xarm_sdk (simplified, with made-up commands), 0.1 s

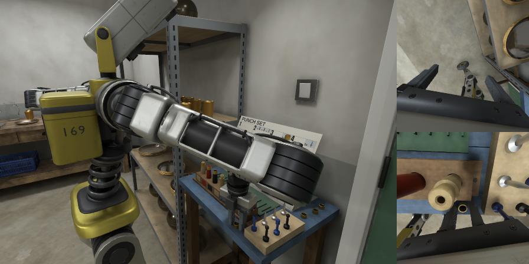R 328 -243 8, 0 -1 -100, 20 -98 1, 28. L 120 471 144, 0 0 -100, 78 -63 0, 110. Base. Camera -79 -628 482, 54 80 -28, 83 -56 -2
right.set_servo_cartesian([327.7, -242.6, 7.8, 179.3, 0.0, 11.3])
right.set_gripper_position(213)
left.set_servo_cartesian([119.6, 470.6, 143.8, -179.7, 0.0, 51.3])
left.set_gripper_position(850)
base.move(0.0, 0.0, 0.0)

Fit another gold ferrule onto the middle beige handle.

right.set_servo_cartesian([327.7, -242.5, 7.8, 179.8, -0.2, 11.3])
right.set_gripper_position(0)
base.move(-0.1, 0.0, 0.0)
